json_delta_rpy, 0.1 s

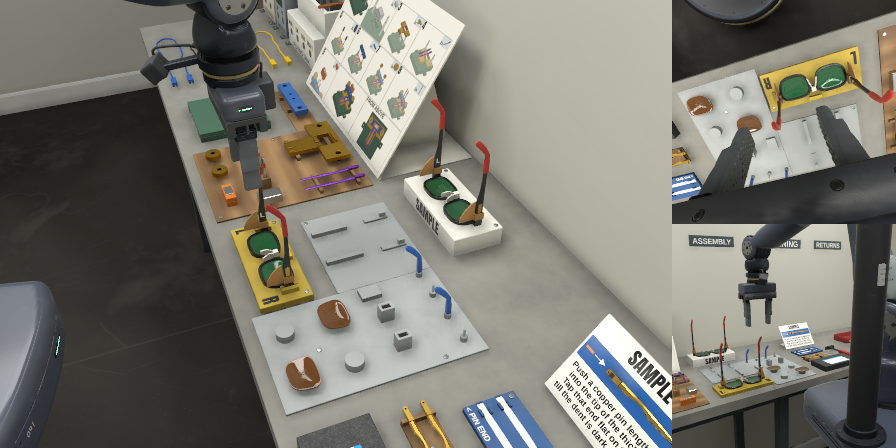R 427 214 218, 0 0 -100, -24 97 0, 60. Base. Camera 482 -470 657, 6 78 -62, 99 -11 -3

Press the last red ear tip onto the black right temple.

{"arm": {"position": {"x": -6.2, "y": 0.3, "z": 2.9}}}
